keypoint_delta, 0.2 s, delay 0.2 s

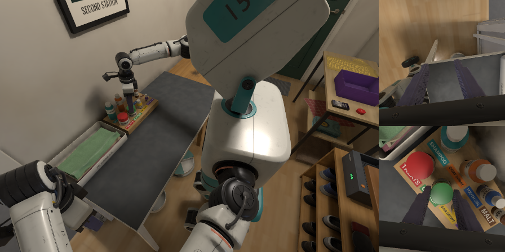R -285 639 680, -8 100 -3, -31 0 95, 45. L -256 549 116, 0 100 0, -89 -1 45, 52. Base. Camera 728, 4 75 66, 100 -5 0

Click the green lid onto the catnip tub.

R500508500497500509503500490 B500500500
